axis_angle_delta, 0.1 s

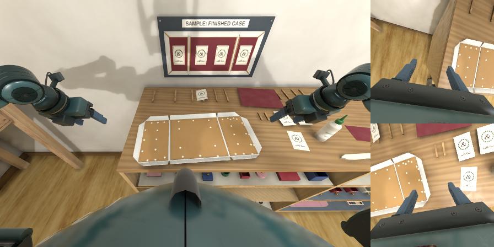R 441 -349 141, 38 9 -92, 3 -100 -8, 77. L 433 325 139, 38 -7 -92, 1 -100 7, 75. Base. Head 0 48. Camera 108 0 487, 67 0 -74, 0 -100 0

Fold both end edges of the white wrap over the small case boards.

right position: 1.8 1.9 -3.3; rotation: 0.38 0.90 0.24 8.4; gripper: 4.1
left position: 0.8 -4.3 -3.1; rotation: -0.48 0.88 0.00 8.4; gripper: 4.0
base: 0.0 0.0 0.0
head: -0.1 0.0
